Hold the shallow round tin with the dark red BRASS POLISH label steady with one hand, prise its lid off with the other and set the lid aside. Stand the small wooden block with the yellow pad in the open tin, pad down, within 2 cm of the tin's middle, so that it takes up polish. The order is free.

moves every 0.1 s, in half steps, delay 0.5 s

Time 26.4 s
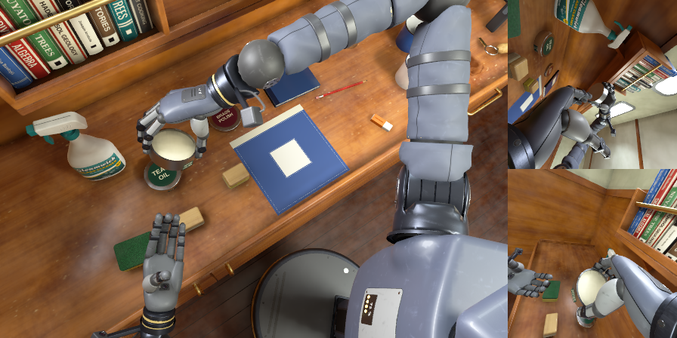C570 R472647312475590464403474502076t514502625i521592625m504594626r487590622l472590609e581599361 L470655266531417546520459411096t515512623i521394624m503394625r488393622l472395602e517706170

R511596541516512483500
R512596543516512483500
R512594539515512486500
R509588529513510489500t502528499
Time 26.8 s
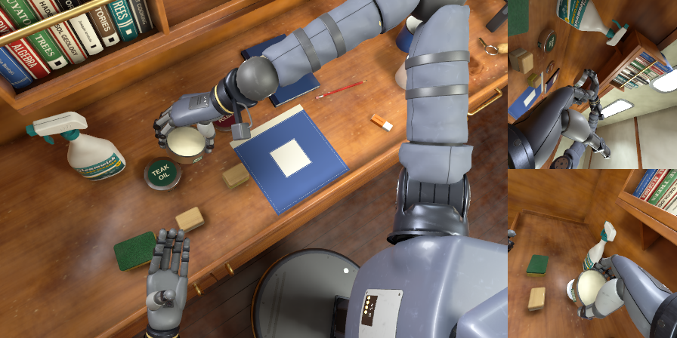C570 R475667323484596478401486509076t514502625i521592625m504594626r487590622l472590609e578597360 L472654261531417545520459411096t515512623i521394624m503394625r488393622l472395602e519706163

R506580517508506494500
R503570507
R501556502502502499500
R501544502
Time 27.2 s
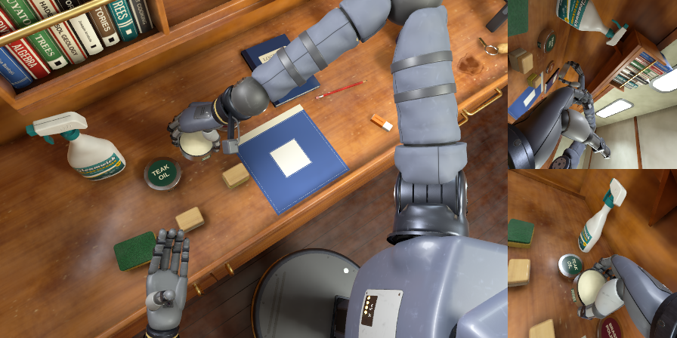C570 R478689332495600491402497517076t515502625i521592625m504594626r487590622l472590609e569600360 L472654261531417545520459411096t515512623i521394624m503394625r488393622l472395602e519706164

R500528500500500500500
R499514498
R500504500
R502500499
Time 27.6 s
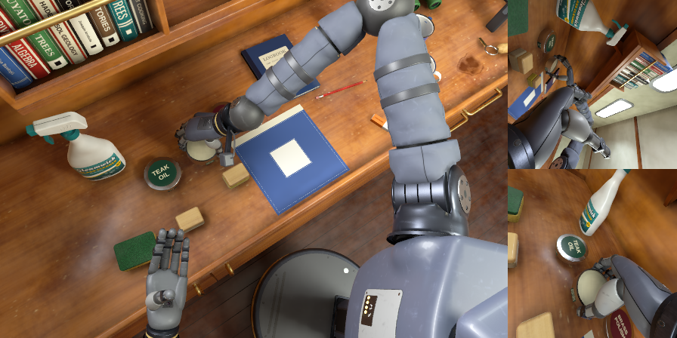C570 R479706336499600496402500521076t516502625i521592625m504594626r487590622l472590609e563609363 L472654261531417545520459411096t515512623i521394624m503394625r488393622l472395602e519706164

hold
hold
hold
Rt499528498m501492499
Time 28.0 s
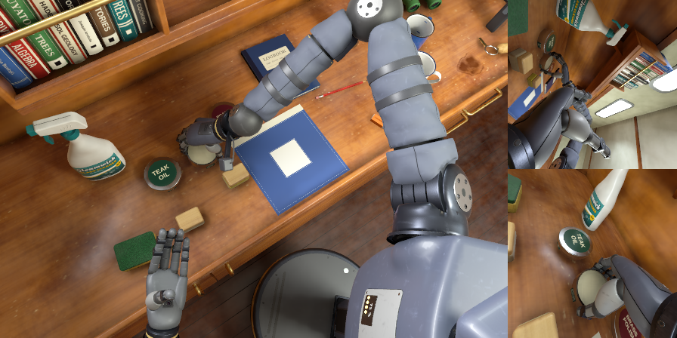C570 R479711336499600497402500521076t516502625i521592625m504594626r487589622l472590609e560614363 L472654261531417545520459411096t515512623i521394624m503394625r488393622l472395602e519706164

hold
L499500498
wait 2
Rt500525499i500485500m500493500
R500502500t500511500i500493500m500497500r500498500
Rt500499500i500501500m500501500r500501500
Rt500499500i500502500m500502500r500502500l500502499
R500500500t500498500i500503500m500503500r500503500l500503499
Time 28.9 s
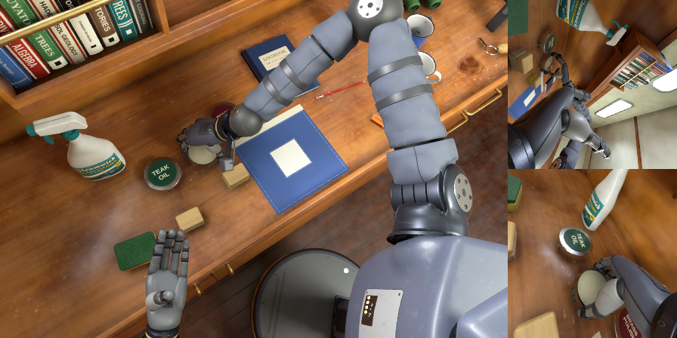C570 R479711336499600497402500522076t515502625i521592625m504594625r487589622l472590609e560614363 L472654261531417545520459411096t515512623i521394624m503394625r488393622l472395602e519706164

Rt500497500i500504500m500504500r500504500l500505498
Rt500492500i500508500m500507500r500512500l500508497
Ri500507500l500508496
Rl500508496
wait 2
R500490500
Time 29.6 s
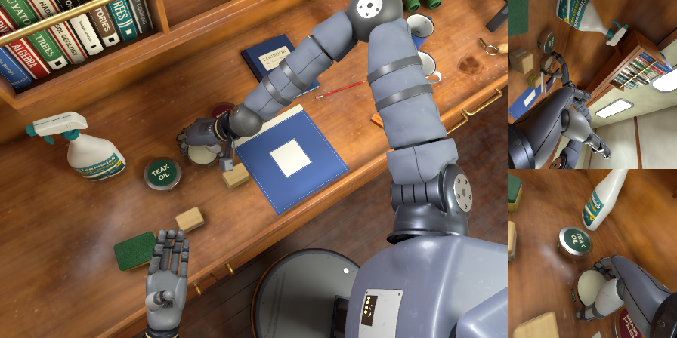C570 R479711336499600496402500522086t515497624i521597625m504599625r487594622l472593608e560614363 L472654261531417545520459411096t515512623i521394624m503394625r488393622l472395602e519706164

R500476500
R503456496501498502500
R508440494504494503500
R514438489508486503500
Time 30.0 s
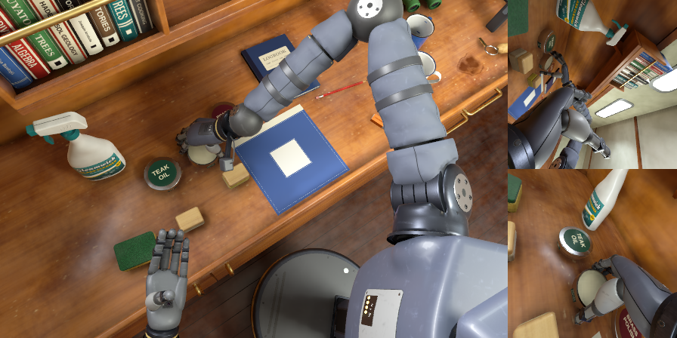C570 R479711336499600496402500522096t515491624i521603625m504603625r487603622l472603603e560614363 L472654261531417545520459411096t515512623i521394624m503394625r488393622l472395602e519706164

R521448483512478506500t500499500
R526460481515472508500
R530468479518470509500
R531474476518470509500
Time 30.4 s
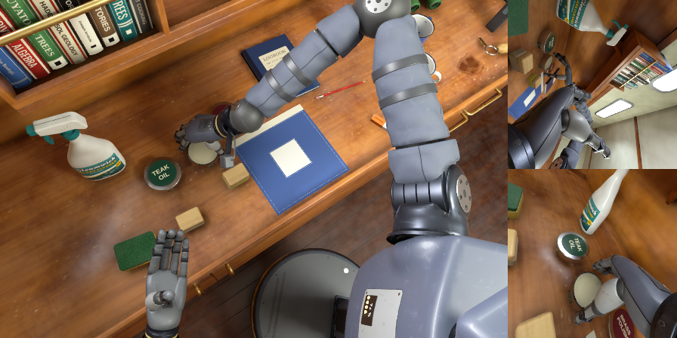C570 R480704336498600497402499520096t515491624i521603625m504603625r487603622l472603603e562611363 L472654261531417545520459411096t515512623i521394624m503394625r488393622l472395602e519706164

R533476475518468509500
R534484475518468509500
R534492475518468509500
R534504475517468507500
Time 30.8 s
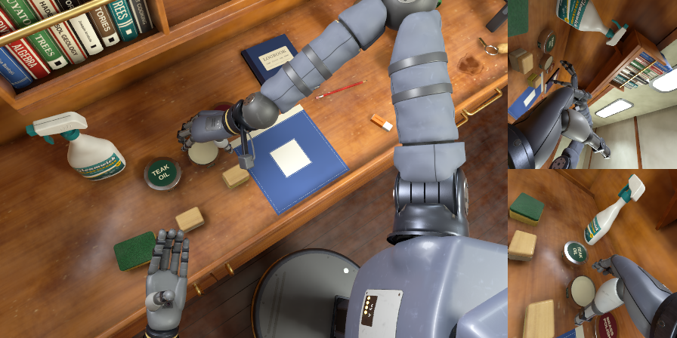C570 R484694333493600506400493503096t515490624i521603625m504603625r487603622l472603603e571606363 L472654261531417545520459411096t515512623i521394624m503394625r488393622l472395602e519706164

R536512474515470508500
R537516476516470510500
R533516477516472510500
R526512481512478506500
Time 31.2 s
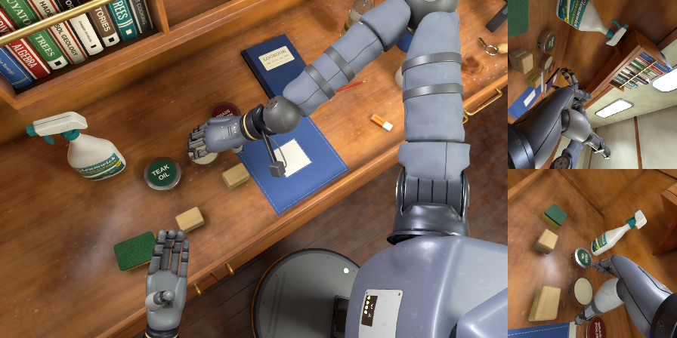C570 R491689328483597516403487479096t515490624i521603625m504603625r487603622l472603603e581607365 L472654261531417545520459411096t515512623i521394624m503394625r488393622l472395602e519706164

R516508488508486503500
R508504494505492502500
hold
R502502499
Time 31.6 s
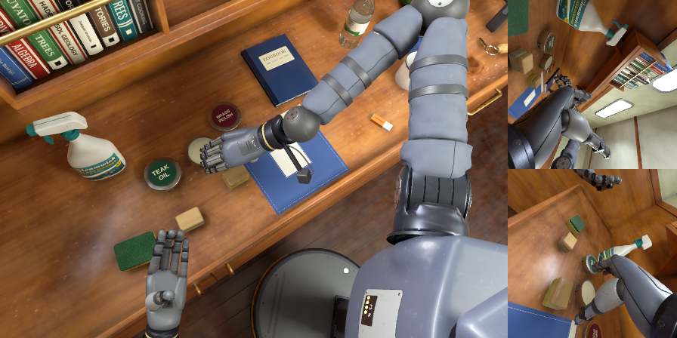C570 R498692323471593523412484455096t515490624i521603625m504603625r487603622l472603603e589613366 L472654261531417545520459411096t515512623i521394624m503394625r488393622l472395602e519706164

hold
R500500500
hold
Rt500503501m500498500r501499500
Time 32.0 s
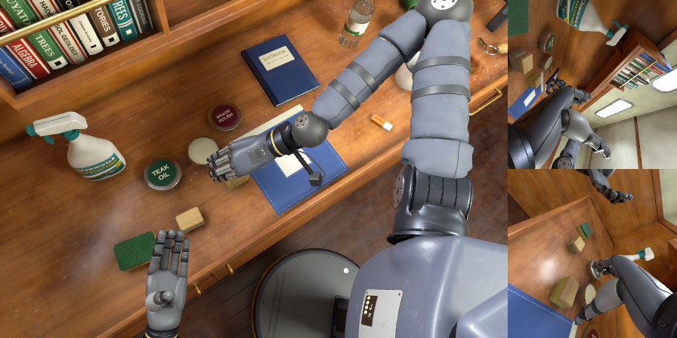C570 R501693320466591525417484446096t515490624i521603625m504603625r487603622l472603603e592615367 L472654261531417545520459411096t515512623i521394624m503394625r488393622l472395602e519706164

R500508500t500506501i500496500m500495500r501496500l500497501
R500520500m500495500r500496500
R502536499i500497500m500499500r500496500l500499501e498542510
R500546500t500507501i500497501m500497500l500498501
